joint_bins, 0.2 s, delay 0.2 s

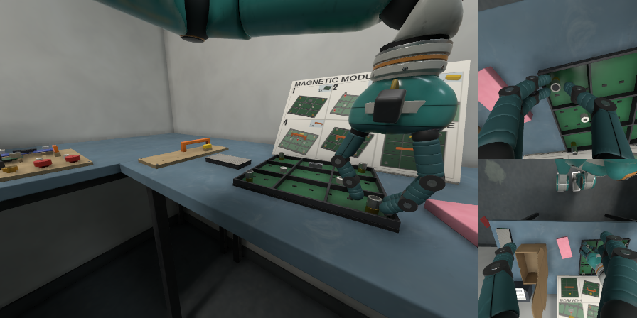R joints 144 77 -63 129 137 -101 2, 290 -150 1085, 0 0 -100, 0 100 0, 126, tips 0 -75 146, 12 74 147, -12 74 147. L joints 121 42 -85 106 -85 80 161, 443 0 833, 0 0 -100, 30 95 0, 19, tips 0 19 146, 12 -18 147, -12 -18 146. Torso joints 371. Base. Head 33 16. Camera 172 50 941, 81 52 -27, 54 -84 0

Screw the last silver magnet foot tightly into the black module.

128 128 128 128 128 128 128 255 128 128 128 128 128 128 128 128 128 128 128 128 128 128 128 128 13 128 127 128 128 130 128 128 131 128 128 128 128 128 128 128
